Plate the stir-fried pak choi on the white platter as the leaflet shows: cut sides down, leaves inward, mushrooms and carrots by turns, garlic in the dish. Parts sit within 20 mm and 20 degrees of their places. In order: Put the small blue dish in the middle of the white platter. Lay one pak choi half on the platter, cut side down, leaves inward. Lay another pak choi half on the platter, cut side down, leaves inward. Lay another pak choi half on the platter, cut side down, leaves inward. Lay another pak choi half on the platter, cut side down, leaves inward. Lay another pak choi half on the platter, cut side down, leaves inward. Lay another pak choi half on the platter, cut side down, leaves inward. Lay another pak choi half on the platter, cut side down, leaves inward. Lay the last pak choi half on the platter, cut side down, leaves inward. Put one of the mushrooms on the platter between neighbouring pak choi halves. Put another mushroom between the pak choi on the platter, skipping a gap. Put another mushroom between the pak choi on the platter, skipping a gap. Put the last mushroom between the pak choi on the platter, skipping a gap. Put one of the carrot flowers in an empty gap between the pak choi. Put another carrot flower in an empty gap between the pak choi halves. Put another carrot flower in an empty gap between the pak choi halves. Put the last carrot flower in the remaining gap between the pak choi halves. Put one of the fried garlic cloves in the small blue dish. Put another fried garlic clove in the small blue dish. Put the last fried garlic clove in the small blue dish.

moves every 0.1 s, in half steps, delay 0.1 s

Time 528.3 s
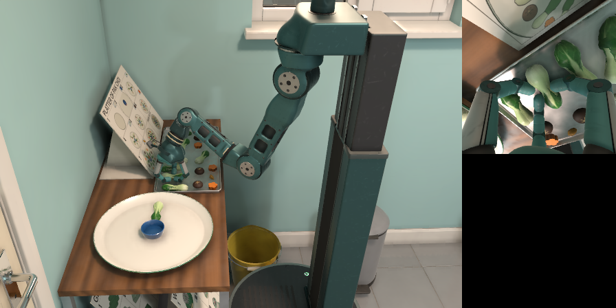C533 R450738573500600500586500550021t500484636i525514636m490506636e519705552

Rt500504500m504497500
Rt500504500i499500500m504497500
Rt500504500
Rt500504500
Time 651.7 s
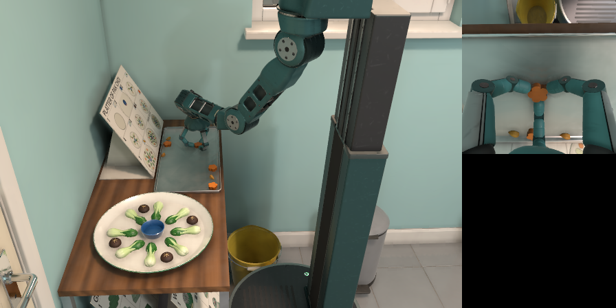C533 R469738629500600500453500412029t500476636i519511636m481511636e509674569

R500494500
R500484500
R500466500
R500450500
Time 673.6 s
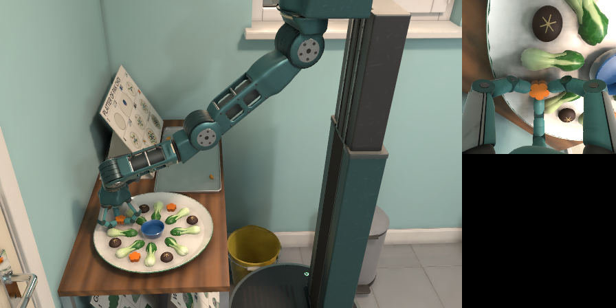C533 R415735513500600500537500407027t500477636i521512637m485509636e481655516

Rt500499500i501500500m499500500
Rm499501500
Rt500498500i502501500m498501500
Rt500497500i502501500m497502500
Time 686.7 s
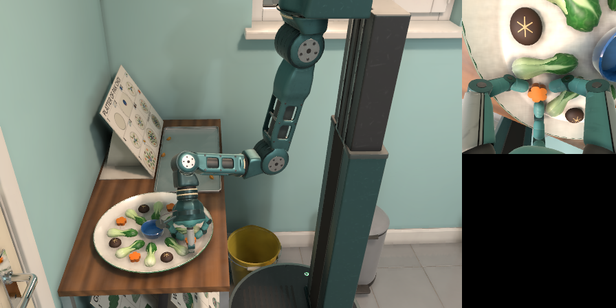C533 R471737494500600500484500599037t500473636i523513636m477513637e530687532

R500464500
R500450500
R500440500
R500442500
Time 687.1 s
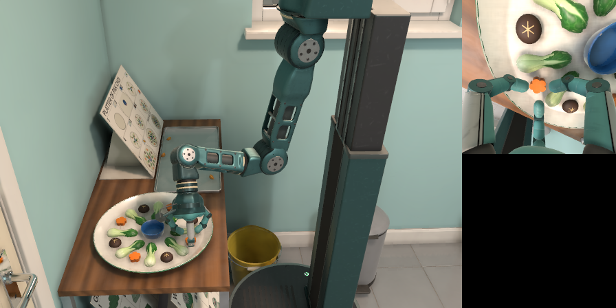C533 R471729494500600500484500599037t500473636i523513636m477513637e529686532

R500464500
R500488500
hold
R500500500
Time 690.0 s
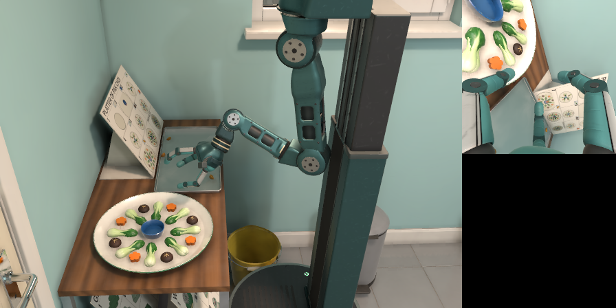C533 R458706546412547508470433567076t500447653i537521653m463521653e562686531

R480498566568486491500t500512500i489494500m511494500
R481502564567484480500t500512500i491495500m506496500
R482508561562484472500t500512500i495497500m505497500
R483510558558482465500t500513500i497498500m503498500
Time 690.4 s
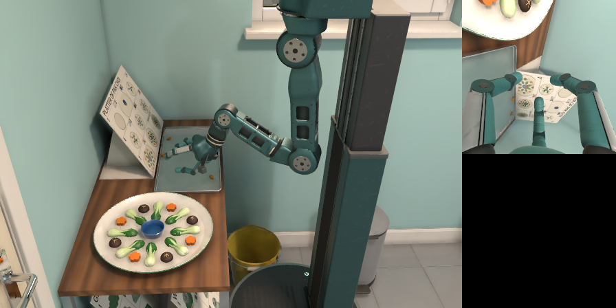C533 R454706560414547520458412523049t500461653i526515653m473515653e556687534

R483510556553478460500t500502499i496498499m504498499
R484512553549474456500t500504498i492495497m509495497
R485514550544470452500t500504500i500500499m501500500
R484514548540468452500t500506500i497498499m503498499
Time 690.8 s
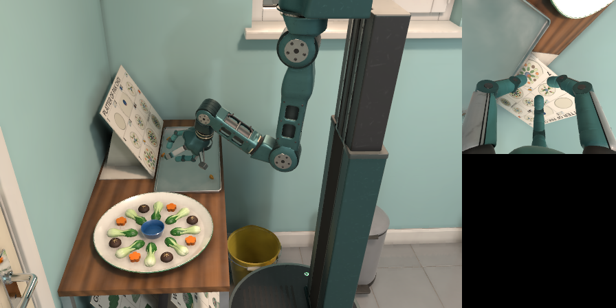C533 R451709572426562526433428481035t500469651i520511651m480512651e542688538

R484516548536464450500t500508498i494496497m506496497
R485516546531460450500t500501500i503502501m497502501
R486516545525456451500t500499501
R486516545522454453500
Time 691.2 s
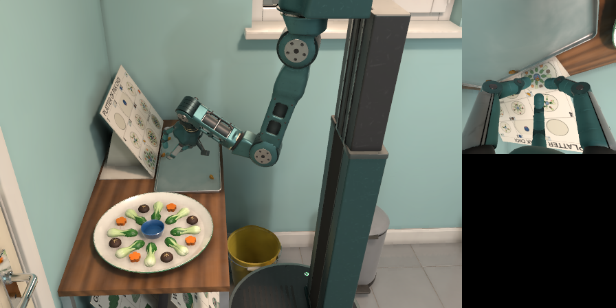C533 R448713583444579525425464445029t500475651i519511650m481511651e527686542

R486514545519452452500
R487514542515448454500
R487514542510444457500
R487514542507442459500
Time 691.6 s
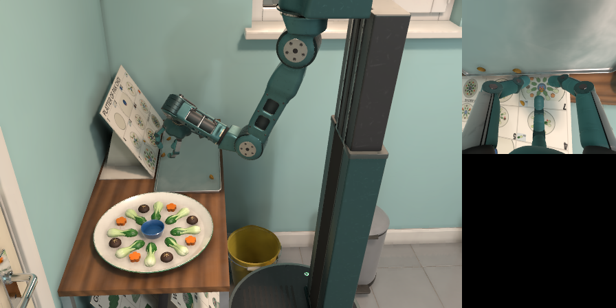C533 R445717592466592519445496417038t500473652i523514652m476514653e516683546

R487512542503440464500
R489512541500438468500
R489510541499438470500
R489510541497436474500
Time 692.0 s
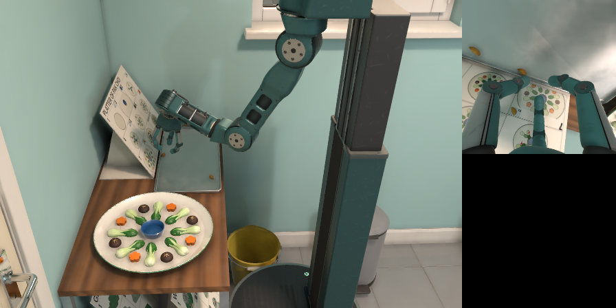C533 R443720601486599509488507401038t500473652i523514652m476514653e509679552

R489510541495432480500
R490510540496434484500
R492506534496442489500
R494504526497452495500
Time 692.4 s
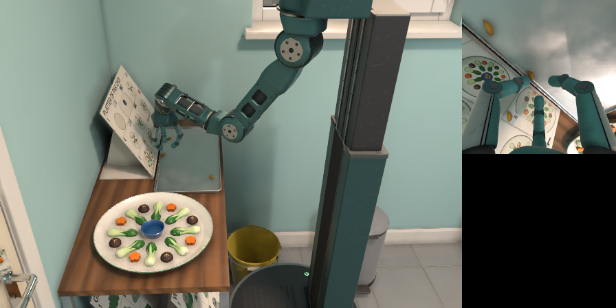C533 R441722609499600501536502407038t500473652i523514652m476514653e505675559

R497502515499472498500
hold
R500500500
hold
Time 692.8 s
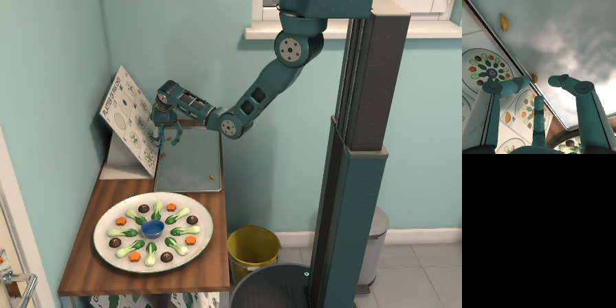C533 R440722612500600500552500414038t500473652i523514652m476514653e505674562

R500504500
R503526501500504500500
R503548501500508500500
R501548502
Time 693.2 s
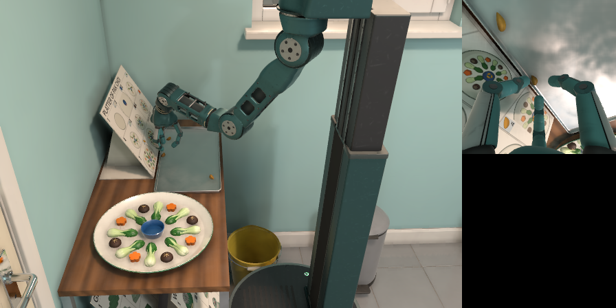C533 R441726612500600500550500413038t500473652i523514652m476514653e505674562

R500538500
R500526500
R500516500t500503500i499499500m503499500
Rt500505500i497498500m504497500
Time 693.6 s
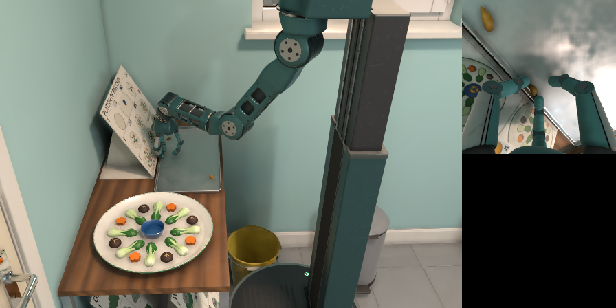C533 R441734612500600500549500413037t500473652i523514652m477514652e505674562

Rt500505500
R497504499t500505500i497498500m504498500
Ri497498500m504498500
R498502501i497498500
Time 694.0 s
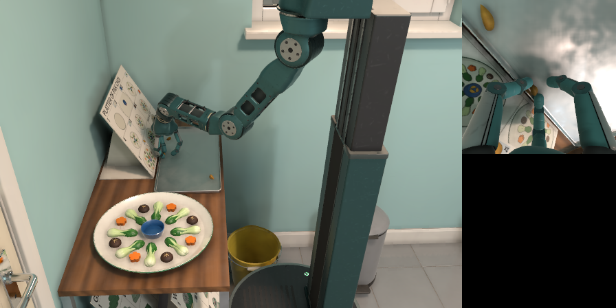C533 R440734612500600501549500413028t500479652i520512652m481511652e505674562

Ri499499500
R502504499t500503499i498499499m503498499
R506504499i498499499
R513502499t500504499i497498499m504498499
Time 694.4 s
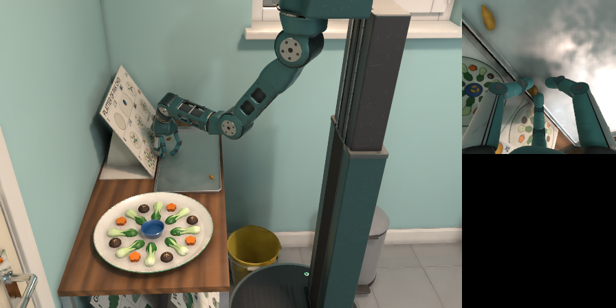C533 R440734612500600501549501413024t500481652i518510652m482510652e505674562

R519502501m503498499
R522502502
R523500501
R525500500t500496501i501501501m498501501
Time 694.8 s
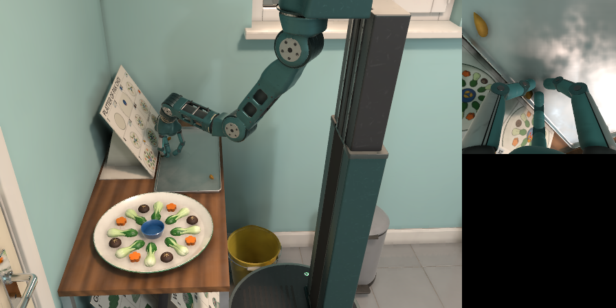C533 R444734613500600501549501413017t500484651i515509651m486508651e508676561

R523500501t500495501
R521500500i501501501
R519500501t500497501
R513502502
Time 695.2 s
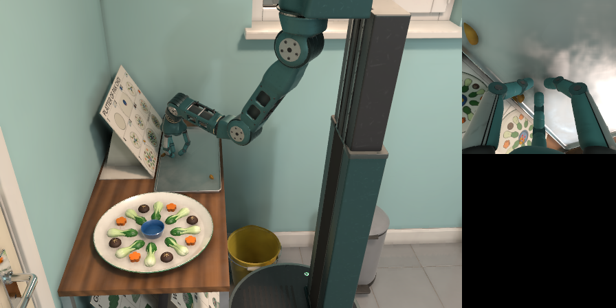C533 R449734613500600501549501413022t500480652i516509652m484509652e512678560

R507502501t500495501i504502501m496502501
Rt500489501i508504501m492505501
R502502499t500488500
Rt500490500i506503500m493504500
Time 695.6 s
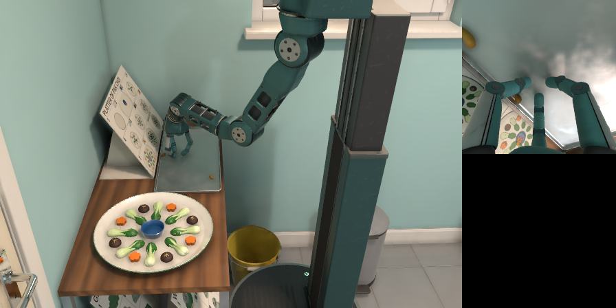C533 R450734613500600501549501413032t500474653i520512652m480511652e513679559

Ri504502500m494503500
Rt500502500i504502500m495503500
Rt500503499i498499499m502499499
Rt500504499i496497499m505497499
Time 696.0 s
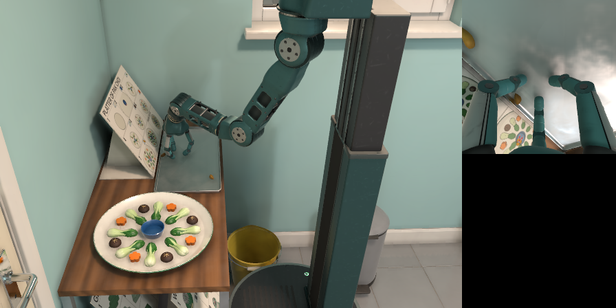C533 R450734613500600501549500413043t500468653i525514652m475515652e513679559

R500500500t500503499
R500494500
R500486500
R500472500t500501501i504502501m496502501
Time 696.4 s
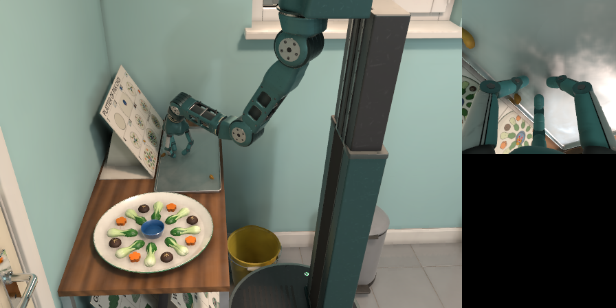C533 R451733613500600500549500413033t500471652i520512651m480512651e513679559

R498462501i500500502m499500502
R498456501t500503500i498499501m502499501
R500458500t500505500
R499474498t500505500i497498500m504498500
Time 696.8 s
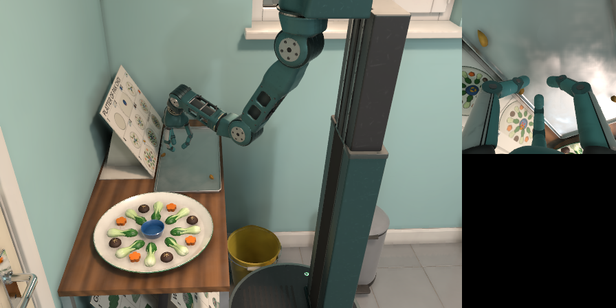C533 R450725613500600501549501413032t500473652i520512653m480512652e512678560

Rt500504500i498499500
R500500500t500501500m501499500
Rt500503499i495497498m504497498
R497498499t500504500i497498500m503499500
R475492496498496501500i496498500m504498500
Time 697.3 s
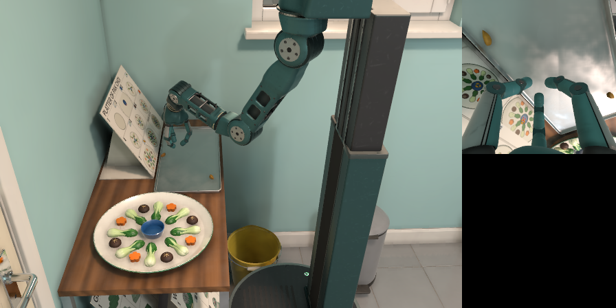C533 R450723613500600501549500413024t500478652i517510652m483510652e512678560

R450488494498492501500t500503501i497498501
R437496494500490500500t500504500i496498500m504498500
R440508495500490500500t500505500i496498500m504498500
R463508496500494500500t500505500i495497500m504498500
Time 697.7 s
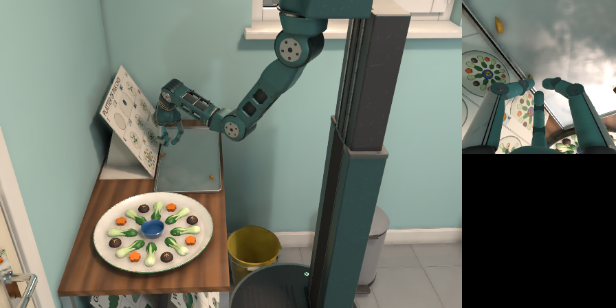C533 R442721612500600500553500415015t500483652i513507653m487508652e506675562

Rt500505500m504498500
Rt500505500i495497500m504498500
Rt500505500i495497500m504498500
R500500500t500505500m504498500
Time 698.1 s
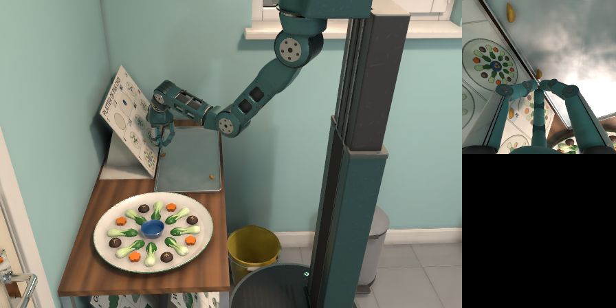C533 R437722611500600500555500416004t500489652i508505653m491505652e503672563

Rt500505500m504497500
R500510500t500504498i494496496m505497497
R503526501t500505498i492496496m506496497
R504536500t500505497m507496496
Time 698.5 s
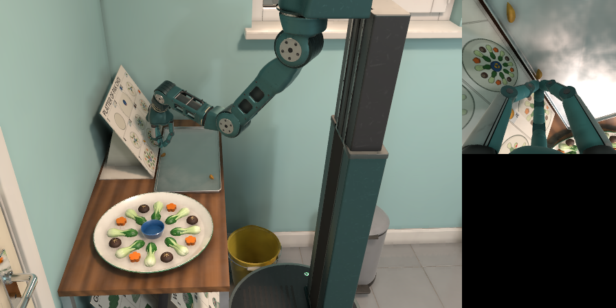C533 R437723611500600500555500416000t500492653i507504654m493504654e503673563

R503538501
R500530500
R500520500
R500510500
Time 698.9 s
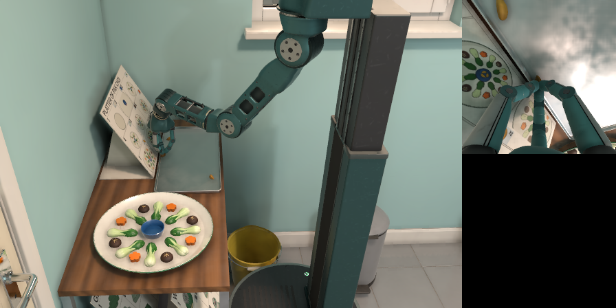C533 R437731611500600500555500416000t500492653i506504654m493504653e503673562

hold
R504506500m505497497
R509506504
R515506505
